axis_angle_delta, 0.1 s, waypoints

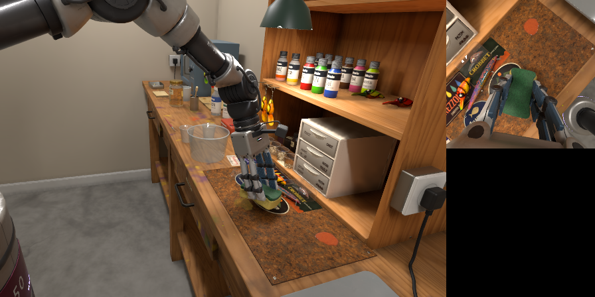R 663 142 63, 24 -23 -94, -87 -49 -10, 45. Camera 338 -399 432, 33 85 -40, 94 -34 6

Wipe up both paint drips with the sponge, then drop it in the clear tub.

position: 2.8 -4.4 -0.5; rotation: 0.13 0.15 -0.98 1.5; gripper: 4.4
